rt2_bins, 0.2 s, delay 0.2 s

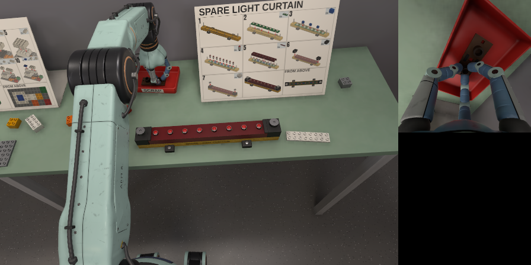R 647 -18 25, 0 0 -100, 99 -14 0, 12, tips 0 -13 146, 13 7 146, -12 8 146. Base. Camera -29 -196 722, 53 5 -85, -3 -100 -7

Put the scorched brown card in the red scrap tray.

0 128 128 128 128 128 128 206 128 123 128 131 130 128 125 129 128 128 128 128
